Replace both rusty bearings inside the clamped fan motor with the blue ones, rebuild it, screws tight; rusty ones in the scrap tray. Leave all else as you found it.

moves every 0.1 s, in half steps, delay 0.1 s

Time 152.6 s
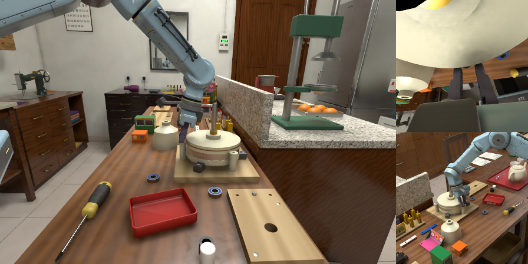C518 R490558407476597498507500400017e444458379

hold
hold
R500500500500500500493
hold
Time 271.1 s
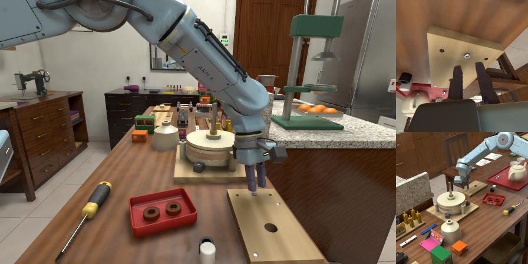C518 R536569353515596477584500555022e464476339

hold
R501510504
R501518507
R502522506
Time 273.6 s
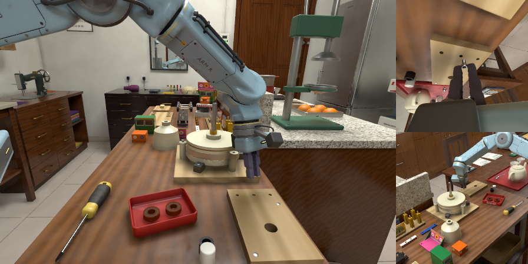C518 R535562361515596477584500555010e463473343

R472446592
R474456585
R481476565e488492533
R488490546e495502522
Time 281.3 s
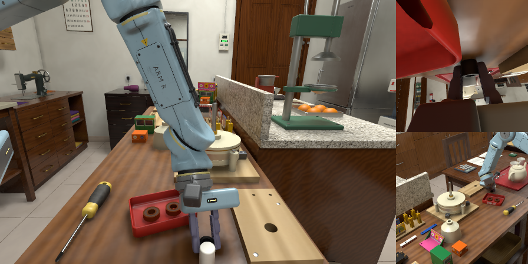C518 R505577319513584447597500523024e459463341

R500474503
R501460517
R503452539
R505438560498498501500
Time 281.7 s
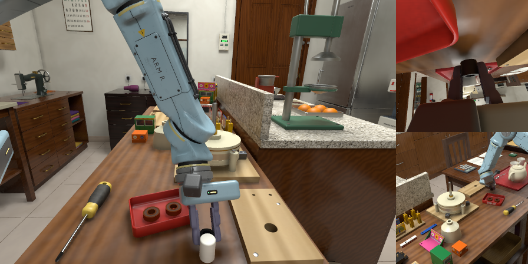C518 R505571321513584447597500523024e456457342

R507428575
R508424583
R507428585500498500500
R508430586
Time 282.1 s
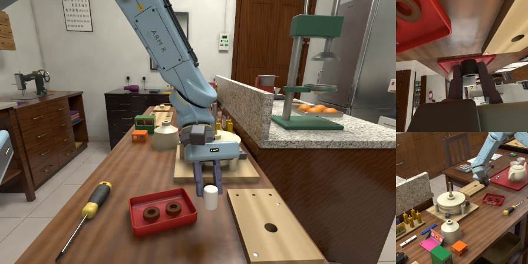C518 R506555337513584447597500524024e450448349

R508432589500498500500
R508434592
R508436592500498500500e482488532
R508440592
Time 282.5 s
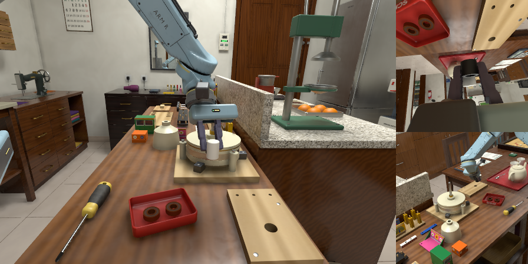C518 R508540357514584447597500526024e445444357

R510442595500498500500
R510446598
R509450596500498500500
R508458589
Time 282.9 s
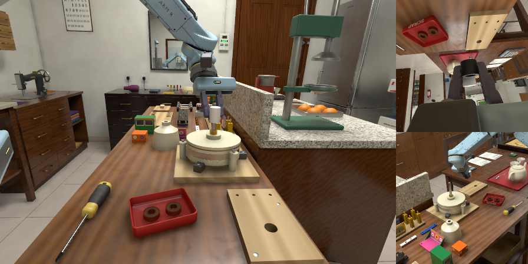C518 R510529375515584447596500527024e443445365

R507464582500498500500
R507478566
R505490547
R502506524
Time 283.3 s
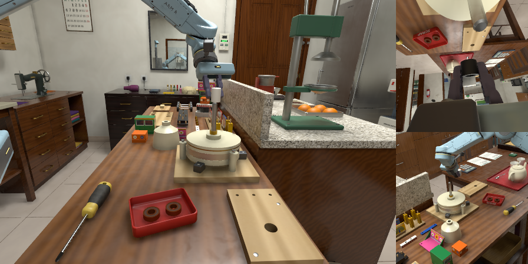C518 R511521394515584448596500528024e442451376

R501516507
R500514500
hold
hold
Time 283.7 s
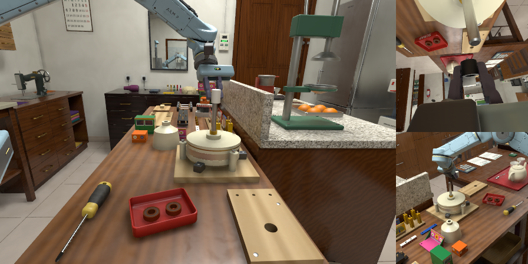C518 R511524396515584448596500528024e442452377

hold
R502502512
R503502523
R503502529
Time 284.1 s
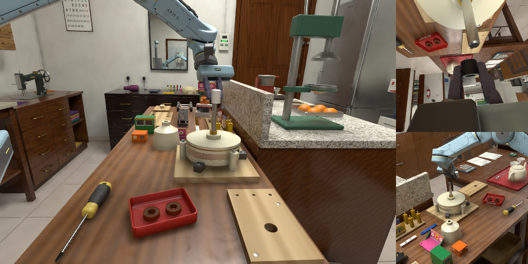C518 R512524398515584448596500528024e442454379

R503500526
R505502525
R503504523
R501508514
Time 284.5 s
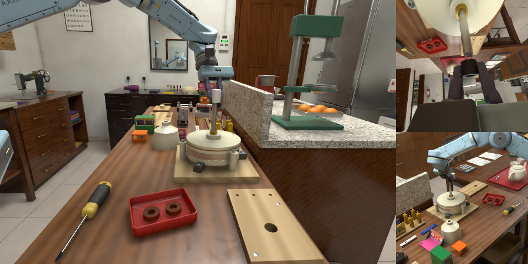C518 R512524403515584448596500528024e443457382

R501510504
R500512500
R500514500
R500524500
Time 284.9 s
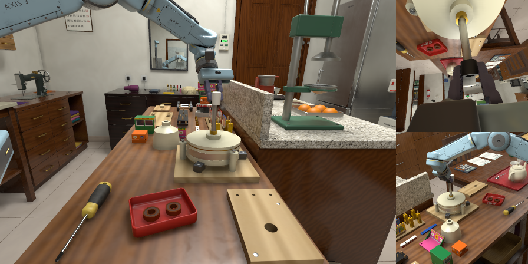C518 R512526405515584448596500528024e443460383

R500536500
R500550500
R500562500
R500566500
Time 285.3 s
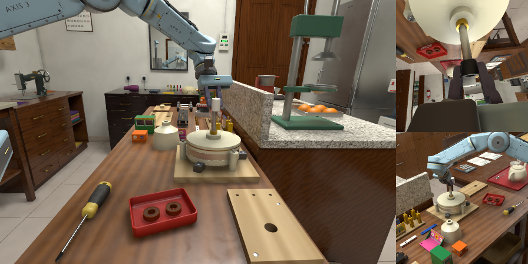C518 R512532404516583447596499528024e444462384

R500566500
R500566500
R500562500
R500552500
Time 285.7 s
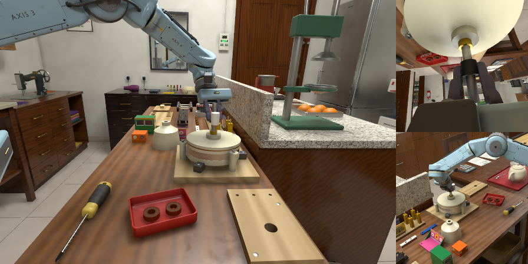C518 R512544404516583447596499527024e446468385

R500542500e513522494
R500536500
R500534500
hold
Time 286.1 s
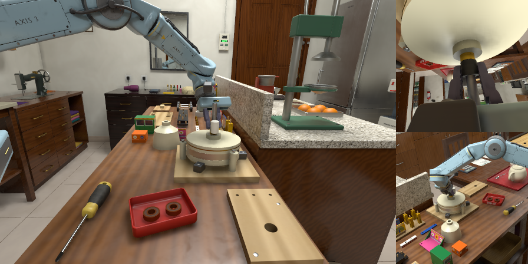C518 R512548404516584447596499527024e448471385

R500524500
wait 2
R500514500
R500504500
R502502499
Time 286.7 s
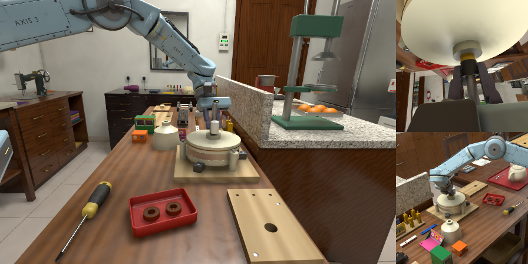C518 R512548404516584447596499528024e448470384

R502502499500498503510
hold
R500502500500500500500
hold
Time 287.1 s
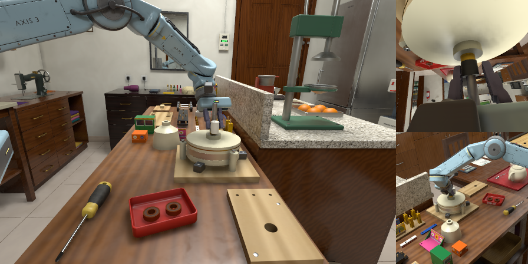C518 R512548404515584447596500528034e448470384

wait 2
R498500501
R497496503
R495484509
R493472516
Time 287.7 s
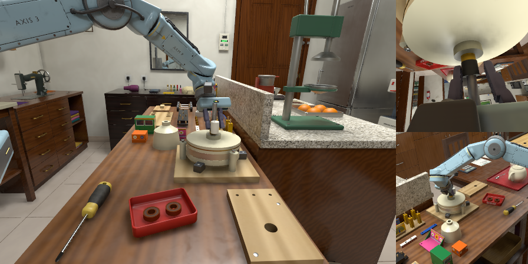C518 R512547405515584447596500528034e447469385

R492466522
R491470520501500502503
R479478528504502502500
R462488539510504502505
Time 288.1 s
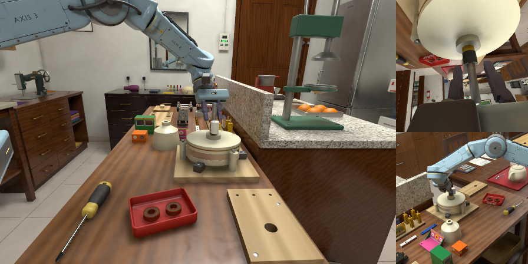C518 R510541409515584448596500528037e444467387

R439498555519508505500
R422504563526512507504
R413506571533516506500
R411508575538516508500
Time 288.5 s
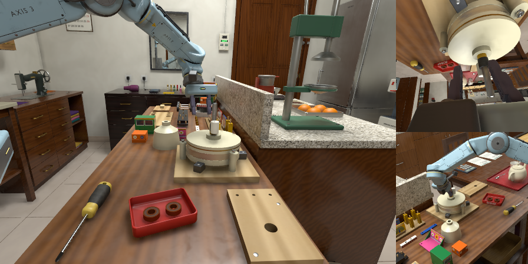C518 R496540421509592461598500521043e441459386

R413510574539516507500e494466477
R413510573539516507500
R419510568534514503500
R430512560525512503500
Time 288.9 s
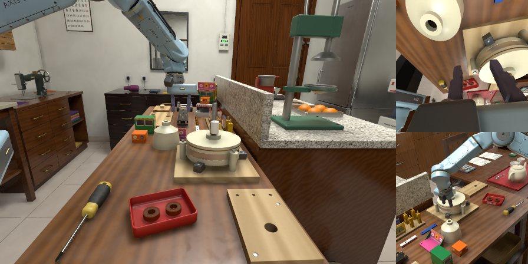C518 R477542437501599488600500510043e438452383

R449514544517508502500
R464516529511504501500
R481522515
R494526505503500500500
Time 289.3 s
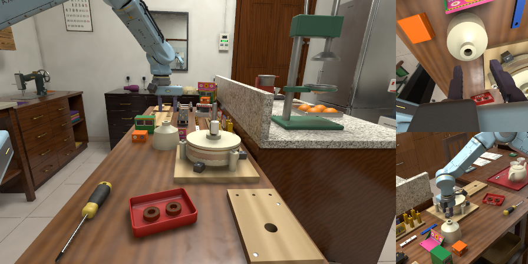C518 R467545446500600499600500505043e437452384

R500520500
hold
hold
hold
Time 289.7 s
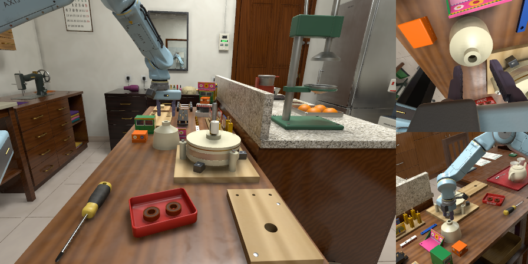C518 R466548446500600500600500505043e438453384

R501520502
R501538502
R503544500
R504536499500500500492
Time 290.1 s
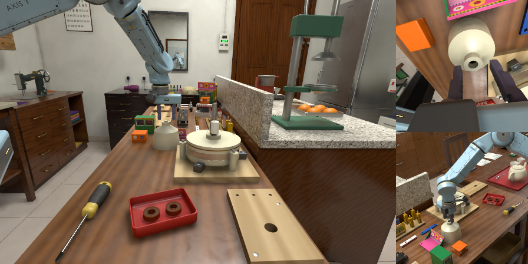C518 R467554447500600500600500505043e438455385

R504520499
R504508502
R503500500
hold
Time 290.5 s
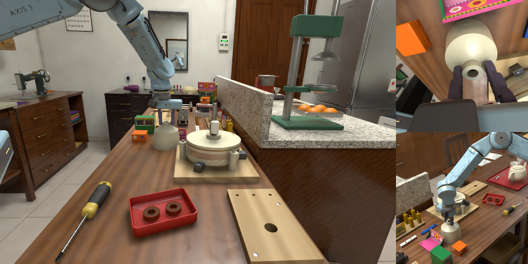C518 R468557447500600500600500505035e440459387

R500500500500500500490
R500500500
hold
hold
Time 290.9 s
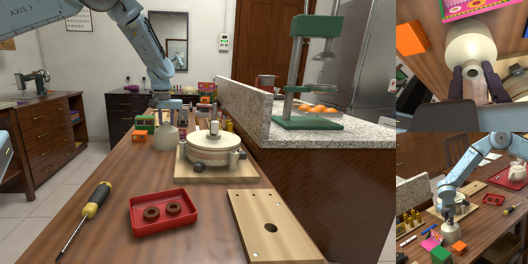C518 R468557446500600500600500505031e440459387

hold
R500500500500500500490
hold
hold
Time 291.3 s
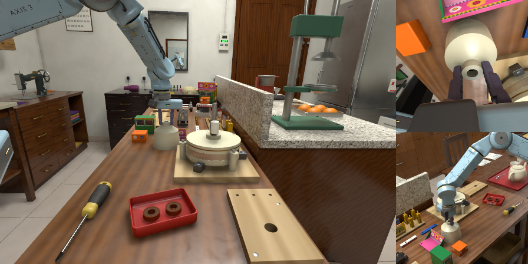C518 R468557446500600500600500505031e440459387

R500484500
R500466500
R503436497
R509414492
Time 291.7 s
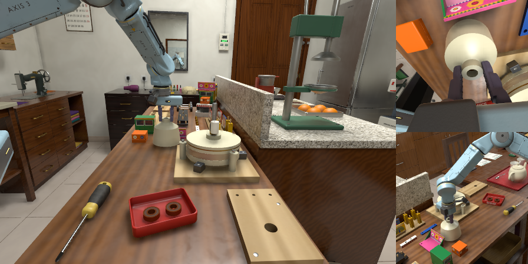C518 R468552446500600500600500505031e439457386

R519398482
R528396474e493456459
R538396467
R544406459
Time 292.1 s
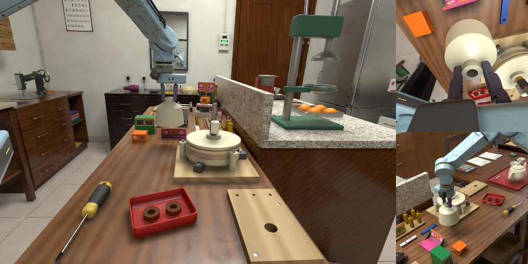C518 R473530442500600500600500505031e436446379

R550414454
R560418446
R567428440
R572440436
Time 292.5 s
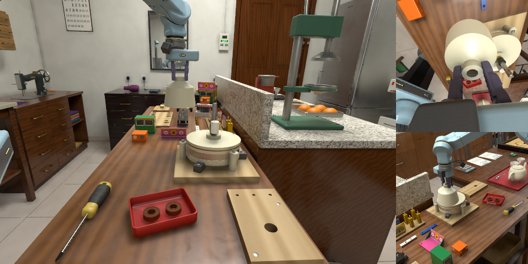C518 R484512431500600500600500505031e435440370

R574452432
R577462430
R577478430
R569492436
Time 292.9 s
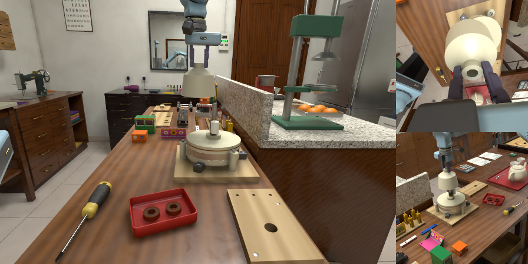C518 R502502414500600500600500505031e440441362

R556504449
R539514463
R519532482500500500500
R506546495
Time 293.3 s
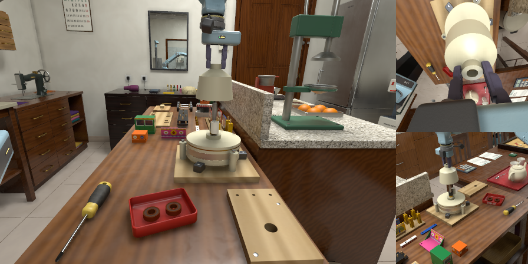C518 R511505406500600500600500505031e445445359

R500556500
R498560501
R498556501e515518493
R500544500
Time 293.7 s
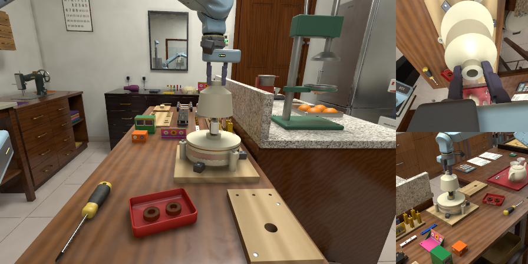C518 R511516406500600500600500505031e447448359

R500526500
hold
hold
hold
